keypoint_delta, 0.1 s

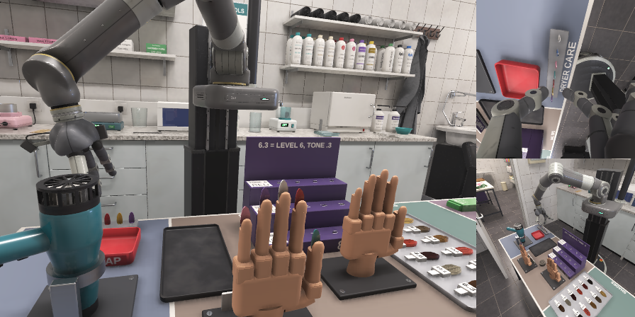R -335 239 605, 21 98 5, -31 1 95, 25, tips 0 -25 175, 30 124 157, 0 23 178, -30 122 159. Camera 342, 1 22 97, 100 -5 0

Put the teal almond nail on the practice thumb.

R498513501499500493502500503t500500500i500500500m500500500r500503497
